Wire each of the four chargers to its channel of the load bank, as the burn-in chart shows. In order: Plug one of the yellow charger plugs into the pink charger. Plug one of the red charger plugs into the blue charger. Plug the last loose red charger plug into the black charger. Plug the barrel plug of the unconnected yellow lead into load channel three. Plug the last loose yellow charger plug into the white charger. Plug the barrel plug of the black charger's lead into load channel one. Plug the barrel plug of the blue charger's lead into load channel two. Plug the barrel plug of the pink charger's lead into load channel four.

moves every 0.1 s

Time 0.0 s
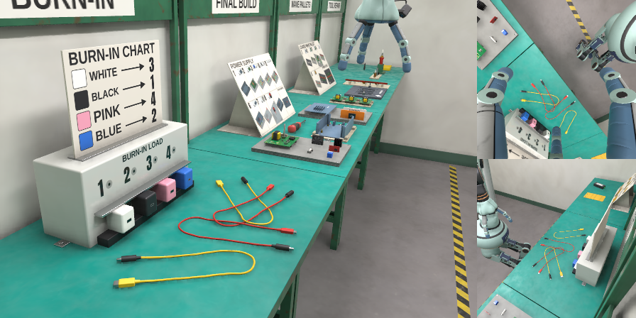C521 R580532487500600500496500400142t500418647i571541647m429541647e621475410

hold
B504500500
B516502500
B531503500
B544505500
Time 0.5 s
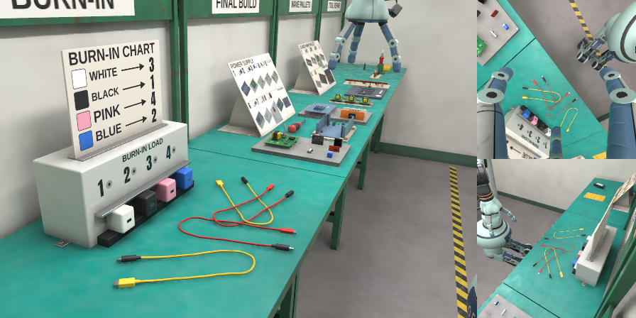C521 R571532486500600500496500400142t500418647i571541647m429541647e614475410

B552506500
B556506500
B555505500
B550505501
B539504501
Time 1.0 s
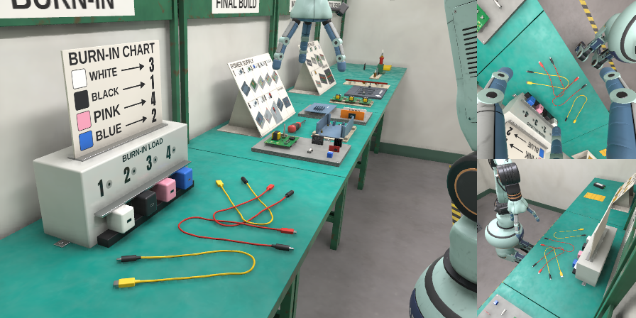C521 R541532484500600500497500400142t500418647i571541647m429541647e585475408

B525503500
B510501500
hold
hold
hold
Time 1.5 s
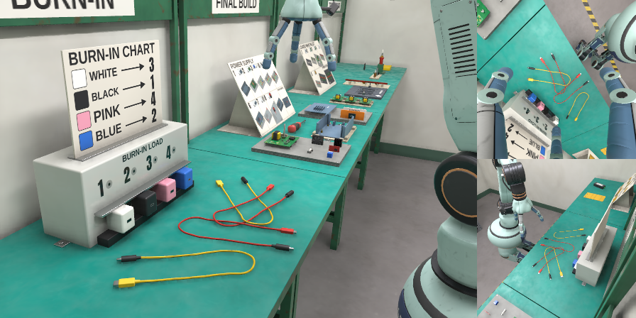C521 R537532484500600500497500400142t500418647i571541647m429541647e578475407

hold
hold
hold
hold
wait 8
R498503501500503500500t500504500i496498500m504498500
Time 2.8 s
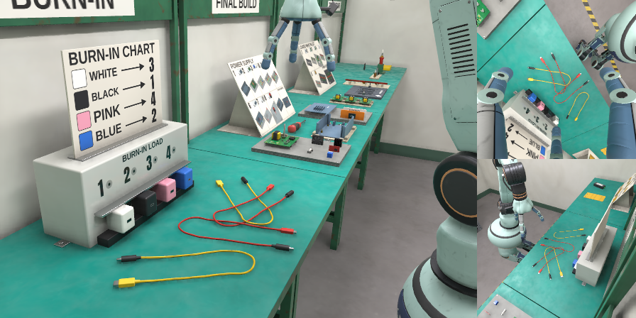C521 R537532484500600500496500400142t500418647i571541647m429541647e578475407

R496506502500508500500t500512500i490494500m510494500
R493511504500514500500i490494500m510494500
R489516505500519500500t500510499i491495499m509495499
R485522505500525500500t500507500i491495500m509495500
R482527507500531500500t500505500i490495500m510495500
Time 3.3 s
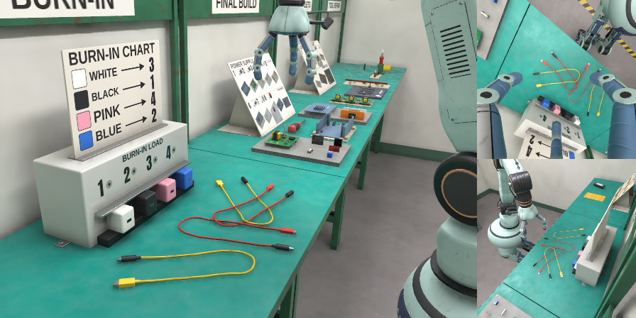C521 R531541486500600500461500408114t500434647i556532647m444532647e576476411

R481530508499535501500t500505500i490494500m510494500
R480532509499537501500t500506500i490494500m510494500
R481532510500538501500t500507500i490494500m510494500
R481531511500538501500t500508500i490494500m510494500
R480532510500538501500t500509500i490494496m510494496
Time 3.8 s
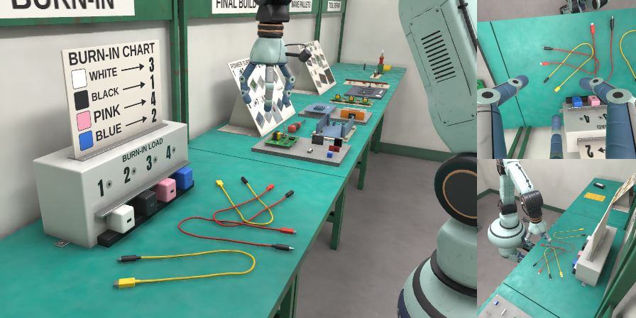C521 R520559492499600499410499457085t500444647i541524647m459524647e569481420

R479532508500538501500t500509500i490494492m510494492
R479532508500537501500t500509500i489494487m511494487
R479532509500537501500t500510497i490494489m510494489
R480532510501538500500t500512492i490495493m510495493
R480531511501538501500t500512489i497498498m503498498
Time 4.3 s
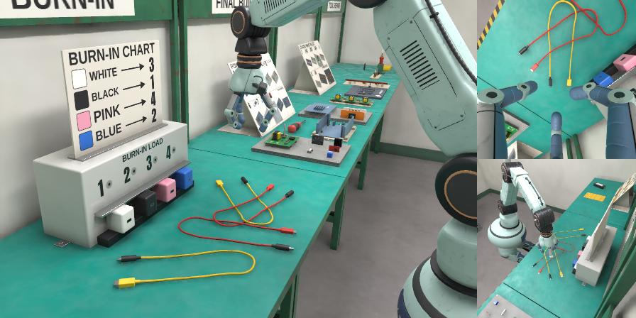C521 R509577497499600500404499527049t500461642i525514633m475514633e560489429

R480531511501538501500t500512489i496498500m504498500
R480531510500538501500t500510493
R479531509500538501500t500508497
R480532508501537501500t500502502i497498499m503498499
R482532508501534501500t500500501i491495495m509495495
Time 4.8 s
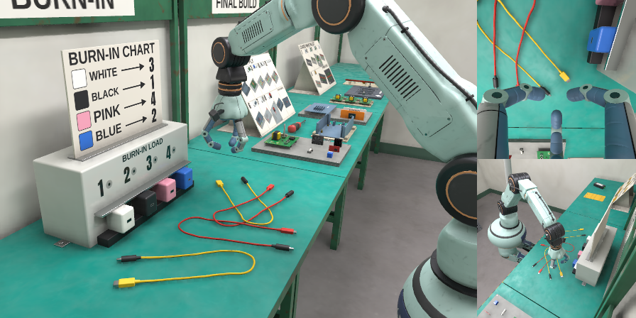C521 R499592502499600502440498580036t500473634i522513633m478513633e551500438

R485531507501529501500t500498499i499500500m501500500
R489529505501522501500t500505497i499500500m501500500
R493525503501514501500t500503499i504502502m496502502
R497518502500507500500
R499511502500502500500
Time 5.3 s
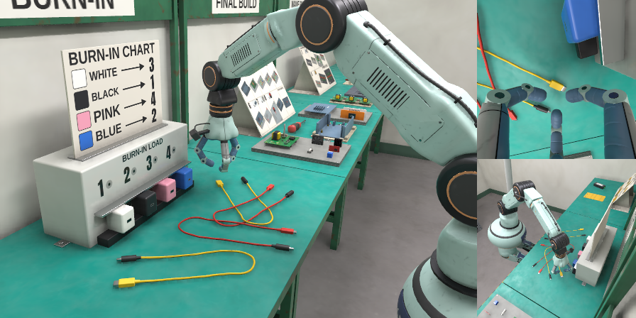C521 R493607505499600503472497596033t500475633i521512632m479512632e545508443

R500506501
hold
hold
R500500500
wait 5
R501502498
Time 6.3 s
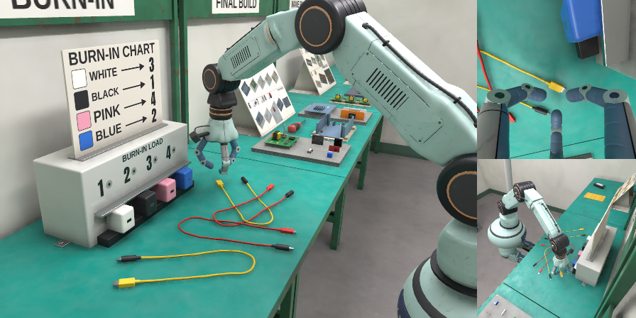C521 R493608505499600503472497596034t500475633i521512632m479512632e545509443

R502505496
R502511493
R502516492
R502517493
R501516496
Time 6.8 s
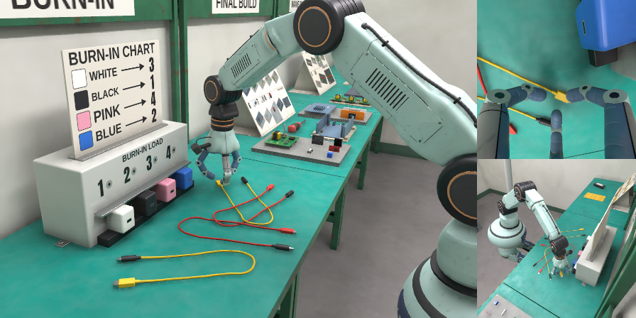C521 R494615502499600503472497596034t500475633i521512632m479512632e544509442

R500514499
R500511500
R500508500
R500505500
hold
hold
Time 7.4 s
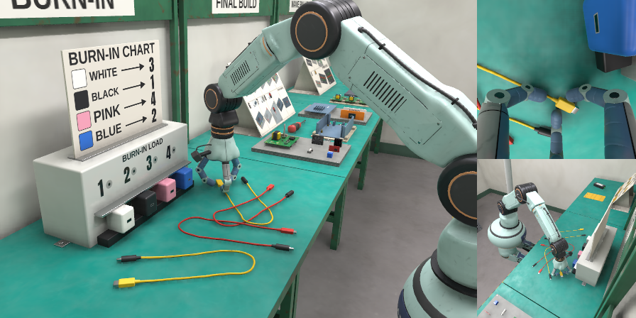C521 R494620501499600503472497596033t500475632i521512632m479512632e543511443

R500504501t500503501i497498500m503498500
R500505501t500505501i496498500m504498500
Rt500500501i496498500m504498500
Ri496498500m504498500
Ri496498500m504498500
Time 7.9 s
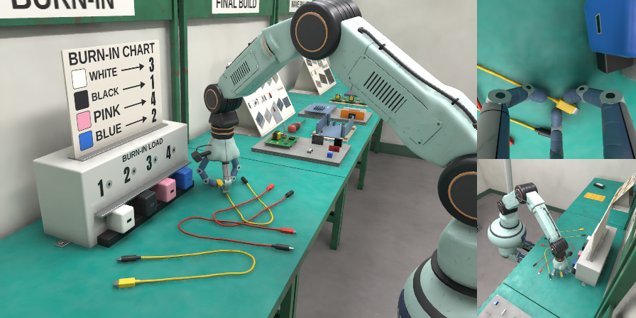C521 R495620501499600503472497596027t500476631i517510632m483510632e543512443

Rt500499501i496498500m504498500
Ri496497500m504497500
Ri500499500m500499500
R500502501t500503501i497498498m503498498
R500500500t500505500i494497496m507497496
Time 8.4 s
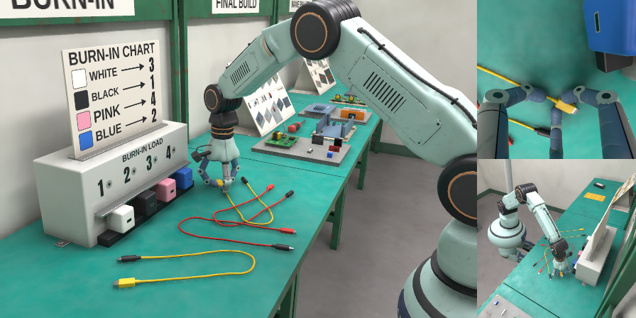C521 R494620501499600503472497596023t500475631i515508633m485508633e543512444

R500497501t500507498i491496494m509495494
R500494501t500507498i491496494
R500490500t500505499i490496495m510496495
R500487500i490497495
R500486500t500502500i489497495m511498495
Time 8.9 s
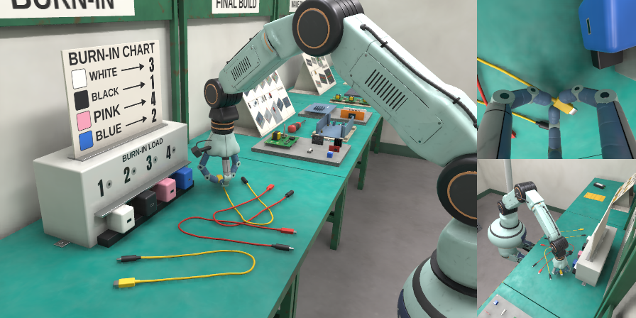C521 R495617501499600503472497596016t500483630i515505632m485504632e544510442

R500487500t500502500
R500490500i488497494m512498494
R500493500t500503499m512497494
hold
Ri487497493
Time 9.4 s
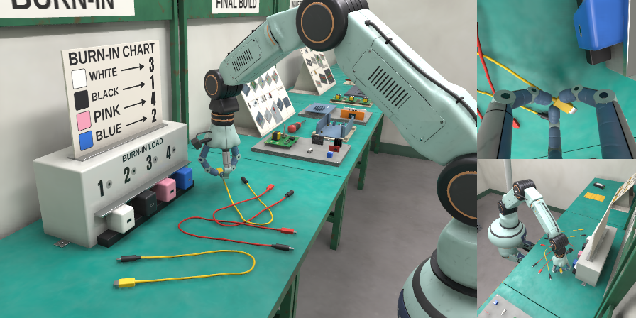C521 R495611501499600503472497596015t500484631i515505633m486504633e545507441

Rm513497493
hold
Rt500503499i487496493
hold
hold
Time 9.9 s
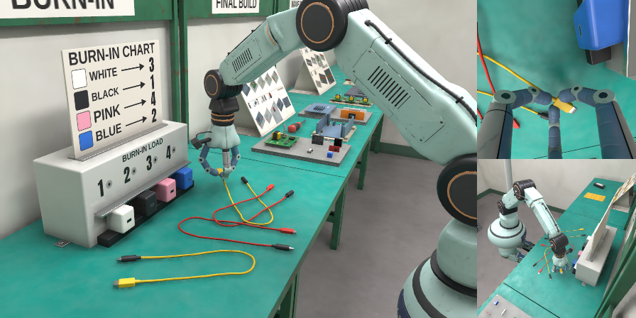C521 R495611501499600503472497596015t500484631i514504634m486504634e545507441

Rt500504498
hold
hold
R501495499
R501491497500499500500
R499486491499495500500
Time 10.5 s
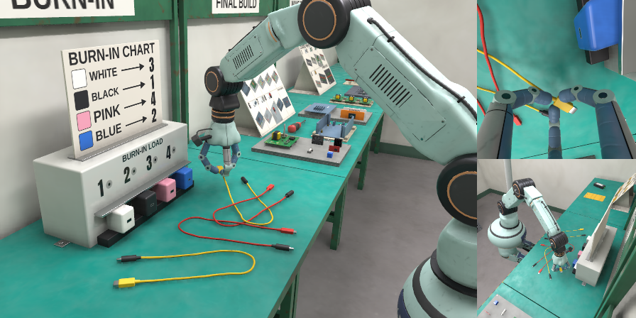C521 R495608500499600503471497596015t500484631i514505634m486504634e546506440

R497483483498490499500
R496484473497484498500
R495488464496479498500
R494492457495475497500
R493497453495472496500
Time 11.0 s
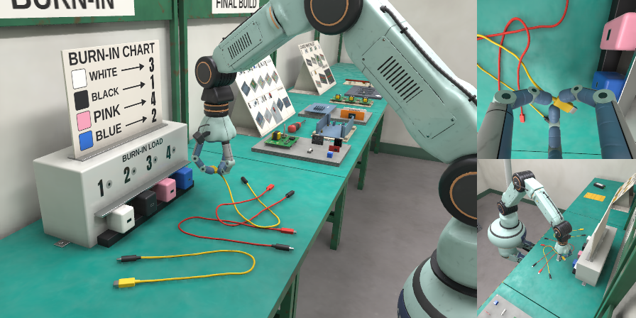C521 R492602482503600497438504578015t500484631i514505634m486504634e547500432

R493503452496472496500
R494508454496474496500
R491513462497478496500
R486516473498482497500
R481514489498489498500
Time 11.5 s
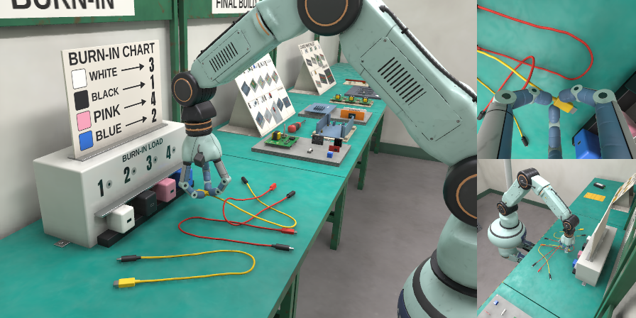C521 R486608462512599495411513545015t500484631i514504634m486504634e542500424

R478509503
R480505508
R484502508
R489501506
R493500504
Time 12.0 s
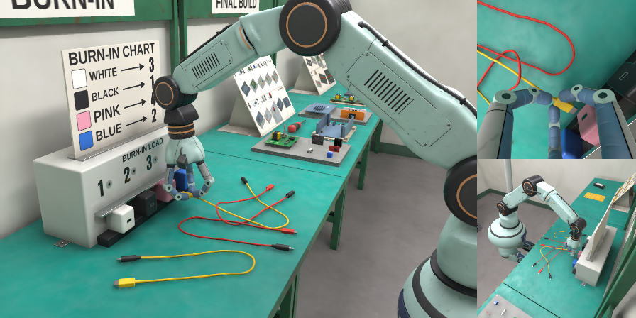C521 R477610465512599494411513543015t500484631i514504634m486504634e535508427

hold
hold
R500500500
hold
R500500500500499500500
hold
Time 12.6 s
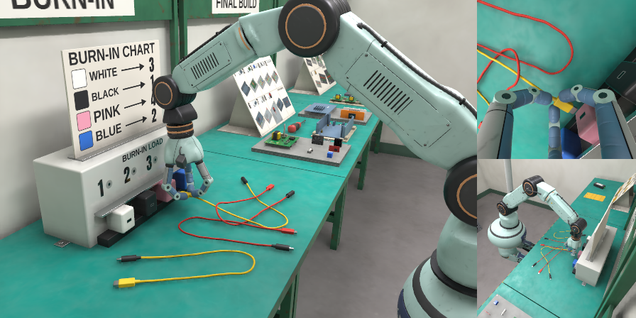C521 R477610465512599494410513543015t500484631i514504634m486504634e535509427

hold
hold
R498499501499500500500
R495499502
R494499503499500500500
R496499502498500500500
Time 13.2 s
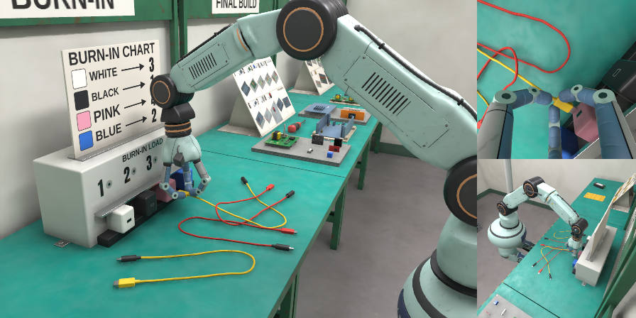C521 R475609466512599493410514542015t500484631i514504634m486504634e534510428

R497500502
R496502503
R495502503
R495500502
hold
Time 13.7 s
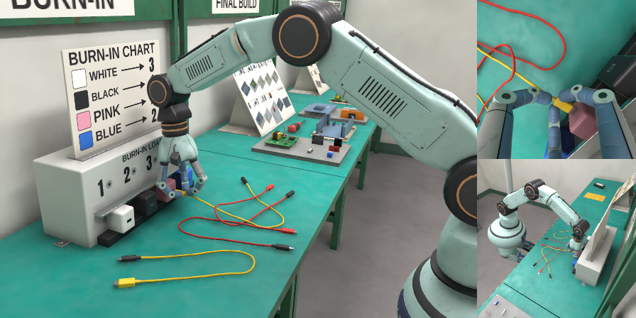C521 R473610467512599492410514542015t500484632i514504634m486504634e533513430

Ri486496492
R499500501m514497492
hold
hold
hold
hold
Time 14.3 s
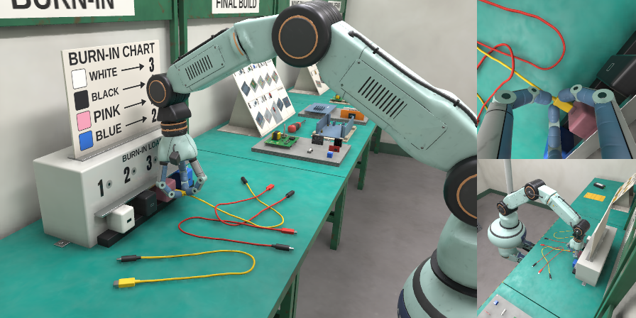C521 R473610467512599492410514542015t500484632i514504634m486503634e533513430

hold
R497500501
R495499502
R494499502
R493499503
R493499503
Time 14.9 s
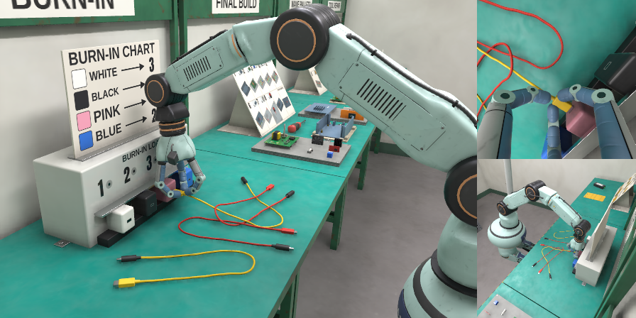C521 R472610468512599491411515542015t500482633i514502634m486502634e532515430

R492499503
R493499503
hold
R497499501
R500499500
